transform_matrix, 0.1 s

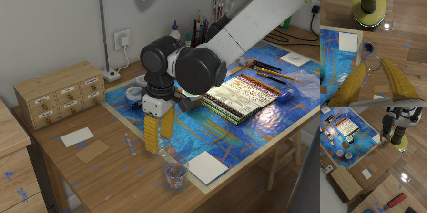R 275 450 158, 0 1 -100, -89 45 1, 48. Camera -356 395 745, 80 7 -59, 9 -100 1
matrix: -0.448 -0.894 -0.001 0.275 -0.894 0.448 0.012 0.450 -0.010 0.006 -1.000 0.158; gripper: 0.048

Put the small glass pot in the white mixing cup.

matrix: -0.449 -0.894 -0.001 0.276 -0.894 0.449 0.000 0.416 0.001 0.001 -1.000 0.150; gripper: 0.044
